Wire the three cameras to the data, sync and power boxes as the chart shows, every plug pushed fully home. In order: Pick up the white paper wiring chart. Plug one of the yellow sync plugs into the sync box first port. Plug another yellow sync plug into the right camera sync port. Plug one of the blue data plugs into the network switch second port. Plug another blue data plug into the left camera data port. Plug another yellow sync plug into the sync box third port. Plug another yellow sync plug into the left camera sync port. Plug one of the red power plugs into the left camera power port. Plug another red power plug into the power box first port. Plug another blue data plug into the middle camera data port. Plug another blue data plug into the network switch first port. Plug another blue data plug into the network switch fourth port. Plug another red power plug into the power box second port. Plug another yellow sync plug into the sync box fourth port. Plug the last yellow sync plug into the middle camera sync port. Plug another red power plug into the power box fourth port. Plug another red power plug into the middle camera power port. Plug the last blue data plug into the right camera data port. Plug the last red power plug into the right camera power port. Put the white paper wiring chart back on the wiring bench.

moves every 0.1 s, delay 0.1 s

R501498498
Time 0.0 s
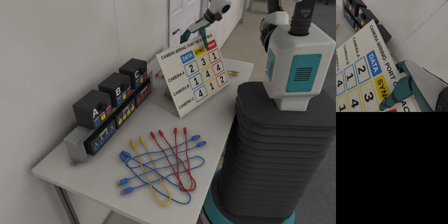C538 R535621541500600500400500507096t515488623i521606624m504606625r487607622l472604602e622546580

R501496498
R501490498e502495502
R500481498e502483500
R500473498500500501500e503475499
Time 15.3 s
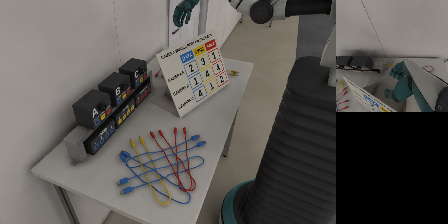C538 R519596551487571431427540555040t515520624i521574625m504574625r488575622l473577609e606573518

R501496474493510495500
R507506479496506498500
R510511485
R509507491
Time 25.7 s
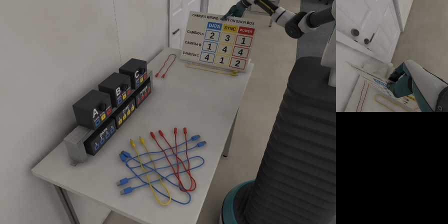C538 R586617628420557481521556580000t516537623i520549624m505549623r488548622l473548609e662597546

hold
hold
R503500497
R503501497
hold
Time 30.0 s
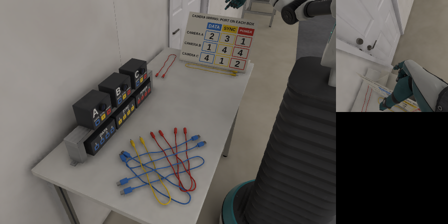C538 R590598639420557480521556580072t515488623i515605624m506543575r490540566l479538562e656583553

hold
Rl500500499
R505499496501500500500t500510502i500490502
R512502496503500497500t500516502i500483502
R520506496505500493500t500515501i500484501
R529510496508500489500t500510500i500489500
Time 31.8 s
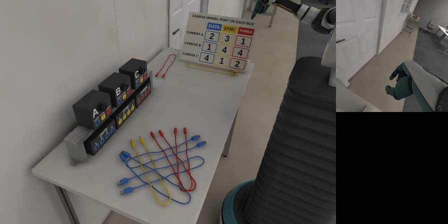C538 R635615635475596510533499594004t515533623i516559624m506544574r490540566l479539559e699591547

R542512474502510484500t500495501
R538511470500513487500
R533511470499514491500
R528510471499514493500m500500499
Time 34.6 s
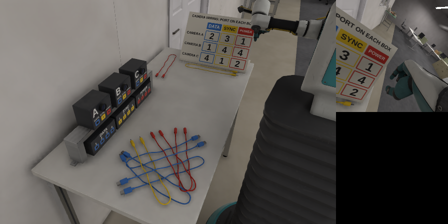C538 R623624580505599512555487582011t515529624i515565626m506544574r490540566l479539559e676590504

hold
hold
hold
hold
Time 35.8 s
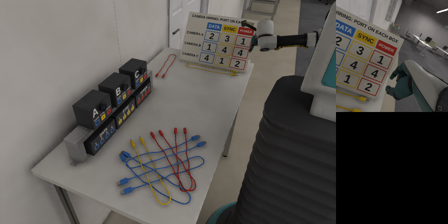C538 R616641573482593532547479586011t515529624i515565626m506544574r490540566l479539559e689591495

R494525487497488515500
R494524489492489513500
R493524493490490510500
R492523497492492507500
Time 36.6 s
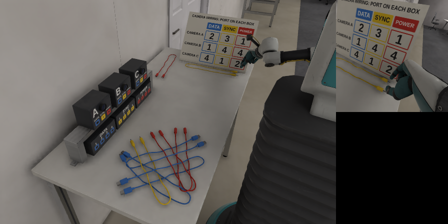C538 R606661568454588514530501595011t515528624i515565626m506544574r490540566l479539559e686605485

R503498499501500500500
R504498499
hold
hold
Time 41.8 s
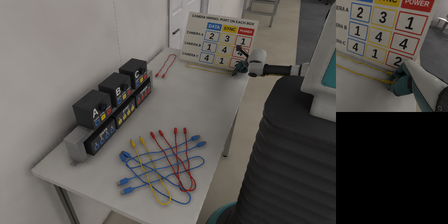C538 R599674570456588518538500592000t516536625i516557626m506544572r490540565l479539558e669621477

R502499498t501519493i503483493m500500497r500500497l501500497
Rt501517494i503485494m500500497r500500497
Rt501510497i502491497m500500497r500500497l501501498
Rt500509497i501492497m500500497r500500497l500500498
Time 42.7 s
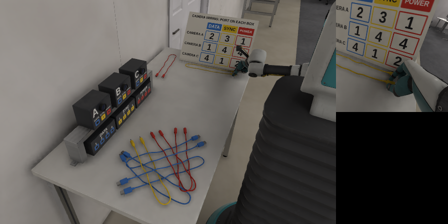C538 R599674569456588518538500592000t515536624i516558625m507544565r490541558l479540553e669621477

R498497492
R497497488r499501499l500501499
R496498486
R496499486
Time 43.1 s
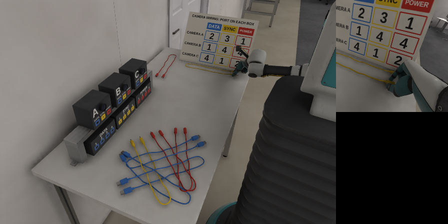C538 R598674567456588518538500592001t515536624i516558625m507545563r490541557l478542551e669622475

R495496487r500502499
R497486490
R500475495
R503466499497502501500
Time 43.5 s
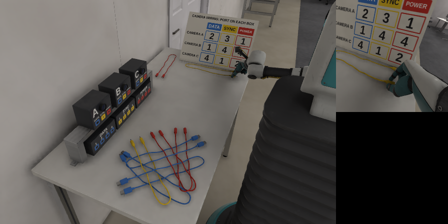C538 R596671563456588518538500592001t515536624i516558625m507545563r490543556l478542551e671621474

R506465499493506502500
R508471498490510502500t501510497
R510482497487512501500t501512496i502489496
R510489498486513501500t501514495i502487495
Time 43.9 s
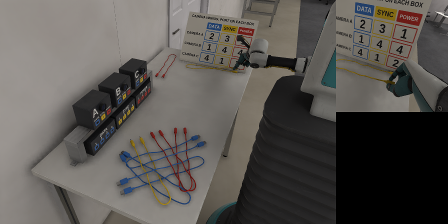C538 R598659562455588514547510588001t515536624i516558625m507545563r490543556l478542551e675614483

R511491498486514502500t502516494i503485494
R512493499487515502500t502518493i503483493
R512494499488516501500t502512496i502489496
R512494500488516501500t501510497i501491497
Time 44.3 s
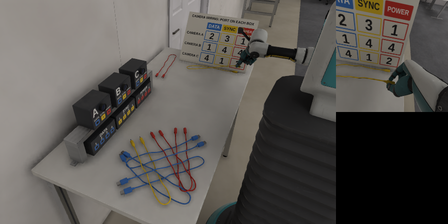C538 R601657562455589505562527574000t516537624i516558625m507545563r490543556l478542551e675609489

R512495501488516501500t501508498i501492498
R513495502489517501500t501509497i501490497
R514497502490517501500t501508497i501491497
R514497503492517500500
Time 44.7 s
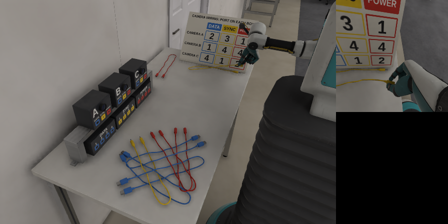C538 R605655562454589501577539550000t516536624i516558625m507545563r490543556l478542551e673605494

R514497504493516500500
R512497504494515500500t501509497
R512498504495513500500
R509498502497509500500
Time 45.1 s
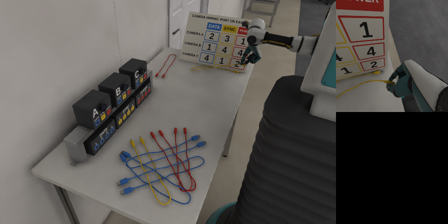C538 R609655564455589502585543532001t516536624i516557625m507545563r490543556l478542551e671604497

hold
hold
hold
B501501504
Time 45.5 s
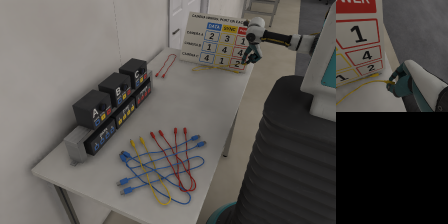C538 R610655565455589503586543526001t516536624i516557625m507545563r490543556l478542551e670603497

B504504516
B509508533
B514512550
B517515561
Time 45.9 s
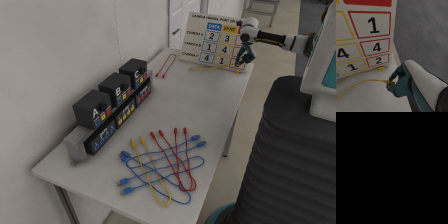C538 R592655563454589499584543533001t516536624i516558625m507545563r490543556l478542551e657604500

B518516564
R504498497 B517516562
B514513552
B510509538
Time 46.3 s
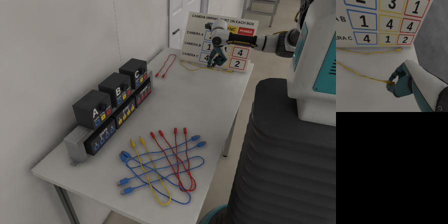C538 R553655553456589491577543547001t516536624i516558625m507545563r490543556l478542551e630604504

R507497501 B505504519
R507498502
hold
hold
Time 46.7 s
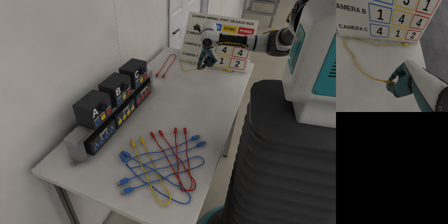C538 R548655551456589489575543550001t516536624i516558625m507545563r490543556l478542551e625603504

hold
hold
R508500505505502498500
R515502513509504497500
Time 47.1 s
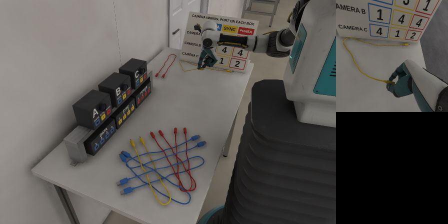C538 R548655552457590491576541550001t516536624i516558625m507545563r490543556l478542551e625604503

R520506519513506495500
R520507523516507494500
R520509524517508493500t502510498i502491497
R520509525518508494500t502512497i502489496
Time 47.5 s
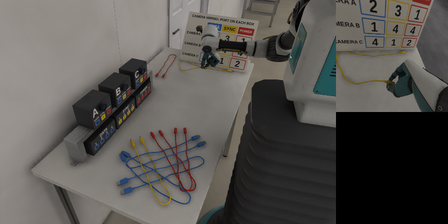C538 R555659561464593512583525550001t516536624i516558625m507545563r490543556l478542551e623609499

R521509525518509494500t502514496i502487495
R519510521518509493500t502516495i502485494
R507512499516508494500t502518494i503483493
R493515474513506494500t502519493i503481492
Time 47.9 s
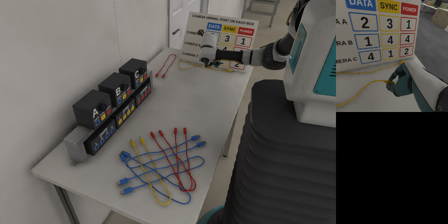C538 R561663570476590536590507544000t516537625i516557625m507545563r490543556l478542551e618616493

R481513455508504496500
R474510448505502498500
R472508446t502516494i503484494
R473509447t502518493i503482492
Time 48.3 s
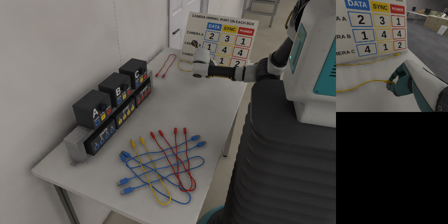C538 R551668551480588544591500541000t516537624i516557625m507545563r490543556l478542551e608626476

R474509450t502519493
R476508452t502513496i503487495
R479508458t501508497i501492497
R482507465500500500500
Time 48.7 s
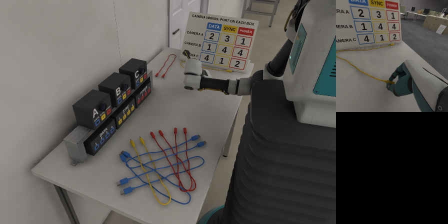C538 R541671533480588544591500541000t516536625i516557625m507545563r490543556l478542551e600631461

R487506472
R490506478
R495503487
hold
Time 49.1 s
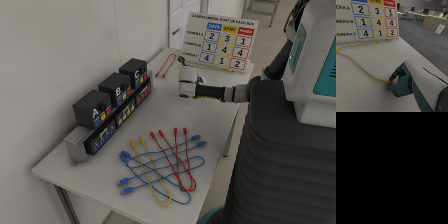C538 R536674524481588544591500541000t516536624i516557625m507545563r490543556l478542551e595631454

hold
R502500499
hold
hold
hold
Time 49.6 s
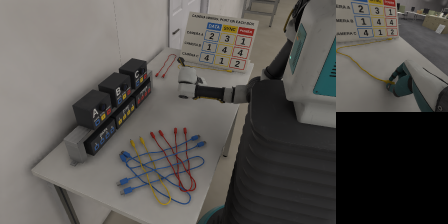C538 R536674524480588544591500541000t516536624i516557625m507545563r490543556l478542551e595632454

hold
hold
R501500499
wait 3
Rt501504499i501496499
Rt501500500i500499500
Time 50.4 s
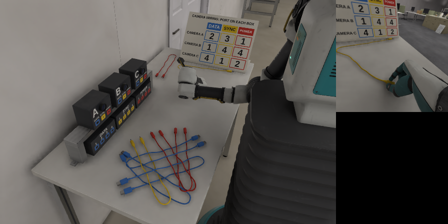C538 R536674524480588544591500541001t516536624i516558625m507545563r490543556l478542551e595631454

Rt500498500i500502500
Rt499496500i499504500
Rt499494500i499506500m500500502r500499502l500499501
Rm500497504r500496504l500500503
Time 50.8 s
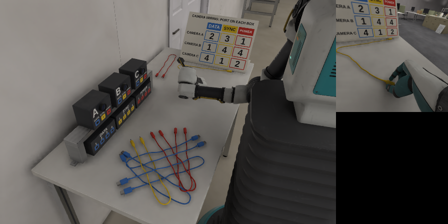C538 R536674524480588544591500541007t516531625i515562625m507545563r490543556l478542551e595631454

Rm500500505r500499505l500499503
Rm500498506r500499503l501498506
R501496498i500501500m499500507r500501505
R501490498l500500503
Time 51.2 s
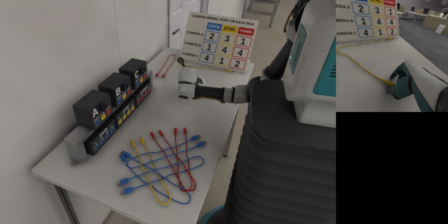C538 R536674524480588544591500541011t515528625i515565625m507542570r490541562l478539557e595632454

R502489498l500500502
R502493499m500501502r500500502
hold
Rr500499501
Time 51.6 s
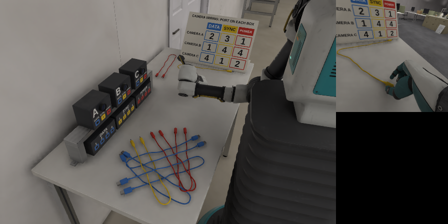C538 R536671524480588544591500541012t515528625i515566625m506544574r490541565l478539559e596632454

R501499499r500499501l501500501
R501497498
R503488494
R505478490499499500500
R505473491498494499500
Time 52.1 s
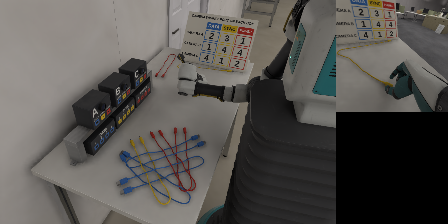C538 R537666522480588543591500542012t515528625i515566625m506544574r490540566l479539560e596632454

R503474496497489498500
R501480503496485497500
R499486506496485497500
R499490507496486497500
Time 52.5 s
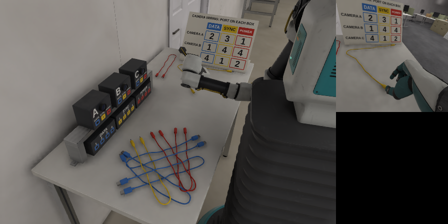C538 R536659523476591534581500558012t515528625i515566625m506544574r490540566l479539560e600632456

R499492506497488498500
R500494503498492499500
hold
hold
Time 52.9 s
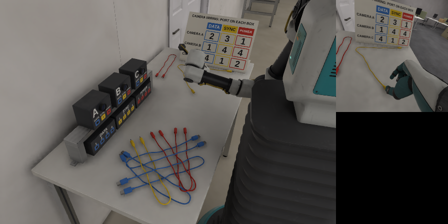C538 R536657524474592529575500566012t515528625i515566625m506544574r490540566l479539560e602632458

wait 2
Rt499496501i499505501
Rt499484502i499519502
Rt500470501i500530501
Rt500466498i500531498
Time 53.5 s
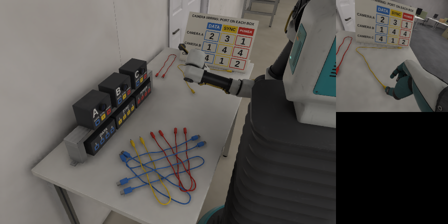C538 R536657524474592529575500566037t515513627i514585628m506544574r490540566l479539560e602632458

Rt501475496i501521496
Rt500487497
hold
hold
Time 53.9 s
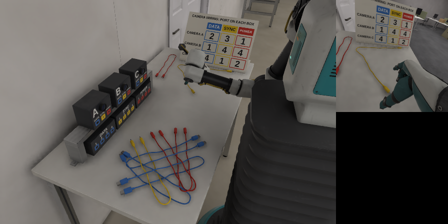C538 R536657524474592529575500566071t515488623i515605624m506544574r490540566l479539560e602632458

R503500499499496499500t500510501i500495501
R505500500497492497500t500516501i500489502
R508499501496488495500t500515499i500487501
R509499502495485495500t500511493i500487494
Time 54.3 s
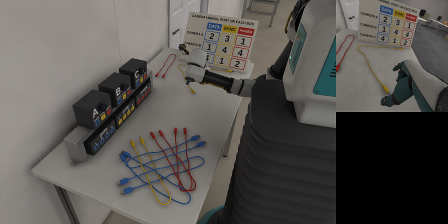C538 R538657524476594522567500574049t515504623i515592625m506544574r490540566l479539560e605632460

R509499502494483494500t501512486i500489490
R509499503494482494500t501510485i501488483
R509499503494482494500t501511489i501490488
R509500504495482494500t501511495i501490493
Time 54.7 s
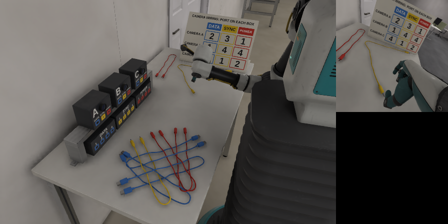C538 R540657525479597510550502587029t516516608i516577609m506544574r490540566l479539560e613631466

R508500504495482494500t501507498i501490498
R508500504495482495500t501508499i501494499
R508499504494482495500i501495500
R509499505495483495500t499497500i500499500
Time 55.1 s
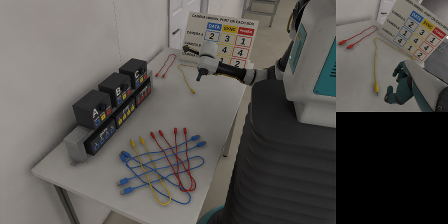C538 R544658527487599497524507597014t517527606i517568608m506544574r490540566l479539560e621627474

R508499505495482495500t499499499i500495499m500500498r500500498l500500498
R508500505495482495500t500501500i500498500m500499500r499500500l500499500
R507499505494482495500m500500501r500500501
R507499506494482495500t501500500i500499500m500500501r500500501l500500501
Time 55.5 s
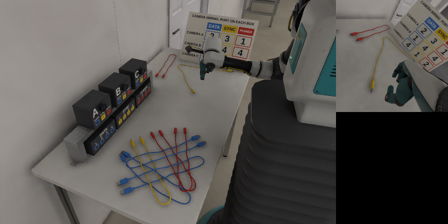C538 R546658528495599488503512599013t517527606i517566608m506543574r490540566l479539560e628621484

R507499506494482495500t501504498i501494498m500501498r500501498l500501498
R507499506494483495500t500501499i500498499m500501500r500500499l500501500
R507499506493483496500t500505499i501496499m500500498r500500498l500500498
R507499506493483497500t500500501i500503501m500500502r500500501l500500501
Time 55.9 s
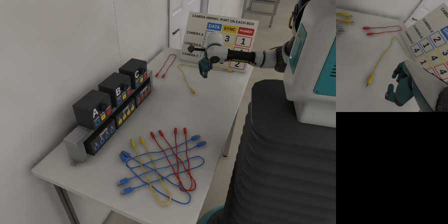C538 R548658531507597478478523595008t518530605i518562606m506544573r490540564l478539558e632612494

R507499506493483497500t500499501i499503501
R507499506493485497500
R507499505494486498500r500500501
R506499504495488499500
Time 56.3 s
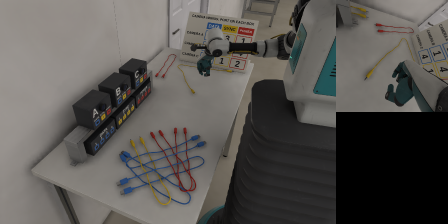C538 R550658532515595472462532587011t517528606i517565607m506544575r490540566l478539559e635603502

R505499503497493500500
hold
R504498500500500500500
hold
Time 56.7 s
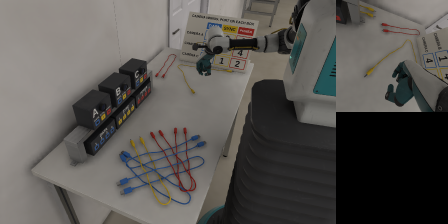C538 R550659533518594470456535583012t517528606i517565607m506544575r490540566l478539560e635601504

hold
B499498505
B498493520
B496486537
